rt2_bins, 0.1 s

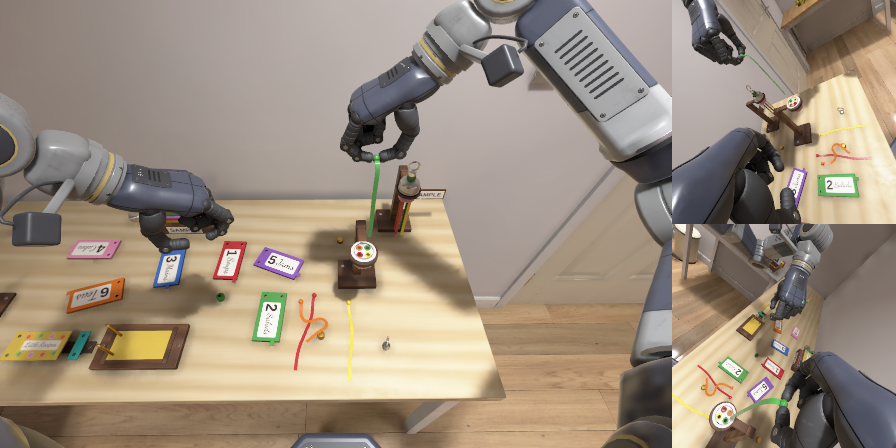R 471 -55 373, 0 0 -100, -1 100 0, 1, tips 17 35 106, 19 56 107, 7 45 65, -10 41 58, -22 41 52. L 382 197 296, 0 0 -100, -43 90 0, 11, tips 17 -29 106, 18 -65 108, 6 -43 75, -10 -40 66, -22 -39 59. Base. Head 0 49. Camera 111 1 656, 65 0 -76, 0 -100 0

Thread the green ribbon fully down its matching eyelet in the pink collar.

0 127 129 126 128 128 128 255 128 128 128 128 128 128 128 128 128 128 128 128 128 128 128 128 128 128 128 128 128 225 128 128 128 128 128 128 128 128 128 128 128 128 128 128 128 128 128 128 128 128
